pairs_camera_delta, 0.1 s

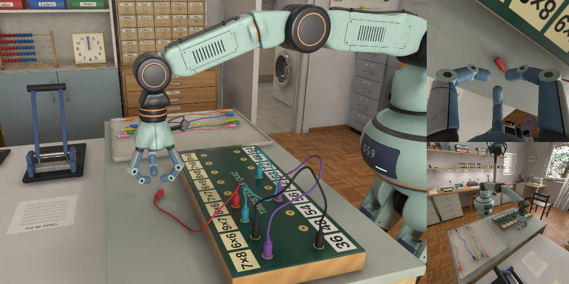R -135 88 837, -3 93 37, 27 36 -89, 27, tips 0 -21 132, 18 11 133, -19 11 132. Base. Camera 436, 0 -93 -37

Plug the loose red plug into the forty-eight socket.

position x=+0 y=+10 z=+3 rotation rx=+1.5 ry=+0.6 rz=+0.0 grip=-1 thumb thumb_x=+0 thumb_y=+1 thumb_z=-1 index index_x=+0 index_y=-1 index_z=+0 middle middle_x=-1 middle_y=+0 middle_z=+0
